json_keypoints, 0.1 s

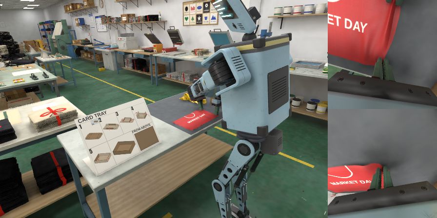R 437 -137 818, -37 10 -92, 3 -99 -12, 8. L 299 -148 816, 3 11 -99, 2 -99 -11, 5. Base. Camera -513 1046 1474, 71 -58 -40, -65 -76 -5
{"right": {"points": [481.4, -148.5, 928.8, 436.5, -122.9, 819.6, 437.3, -150.2, 816.4]}, "left": {"points": [295.9, -161.8, 935.1, 299.6, -160.7, 814.5, 299.0, -135.8, 817.3]}, "base": [0.0, 0.0, 0.000]}

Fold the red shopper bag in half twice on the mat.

{"right": {"points": [479.5, -143.0, 925.5, 434.5, -116.0, 816.8, 435.4, -142.8, 813.1]}, "left": {"points": [297.5, -157.0, 931.9, 301.1, -154.2, 811.4, 300.5, -130.1, 814.4]}, "base": [0.0, -0.2, 0.000]}
